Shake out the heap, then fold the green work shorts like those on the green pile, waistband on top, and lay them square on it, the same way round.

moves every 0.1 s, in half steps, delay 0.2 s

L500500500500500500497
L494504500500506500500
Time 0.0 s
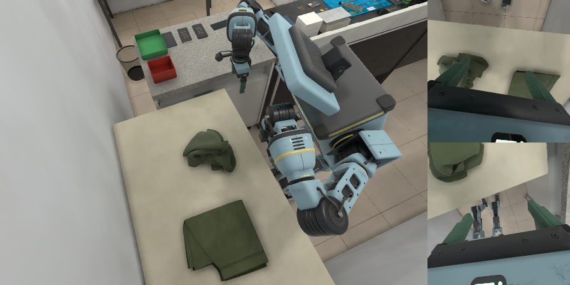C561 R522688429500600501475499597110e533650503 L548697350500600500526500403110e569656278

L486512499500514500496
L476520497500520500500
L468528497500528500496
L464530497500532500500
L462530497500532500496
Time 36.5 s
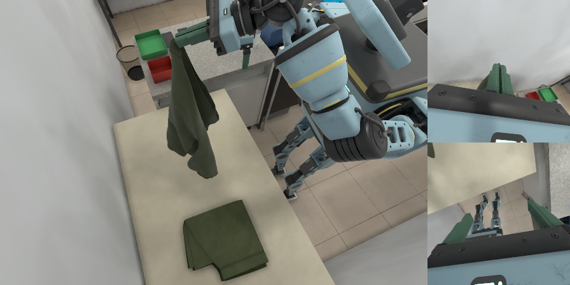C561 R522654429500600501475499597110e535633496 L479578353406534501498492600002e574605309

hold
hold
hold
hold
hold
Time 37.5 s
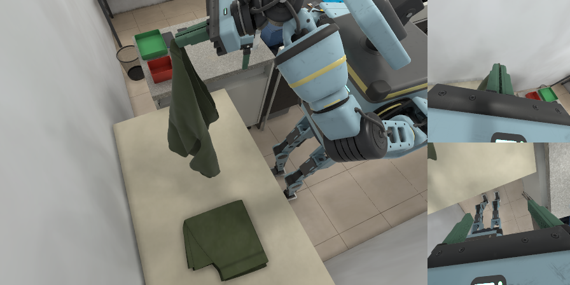C561 R522654429500600501475499597110e535633496 L479578353406534501498492600002e574605309

hold
hold
hold
hold
hold
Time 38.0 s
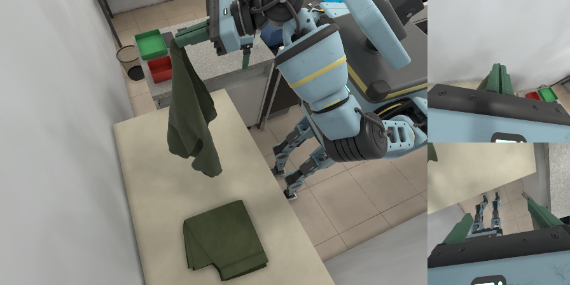C561 R522654429500600501475499597110e535633496 L479578353406534501498492600002e574605309

hold
hold
hold
hold
hold
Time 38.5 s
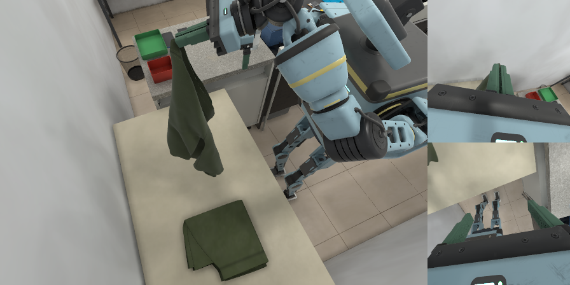C561 R522654429500600501475499597110e535633496 L479578353406534501498492600002e574605309

hold
hold
hold
hold
hold
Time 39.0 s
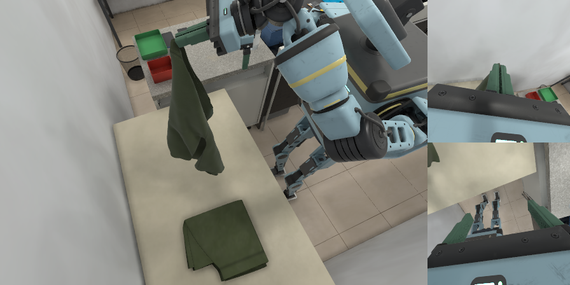C561 R522654429500600501475499597110e535633496 L479578353406534501498492600002e574605309

hold
hold
hold
hold
hold
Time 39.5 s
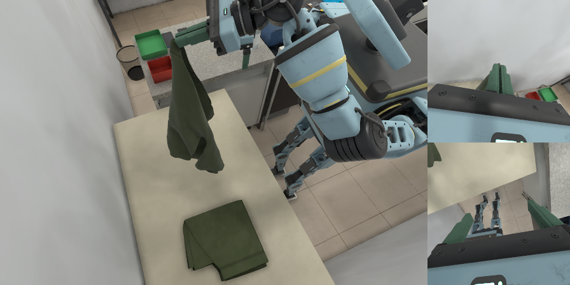C561 R522654429500600501475499597110e535633496 L479578353406534501498492600002e574605309

hold
hold
hold
hold
hold
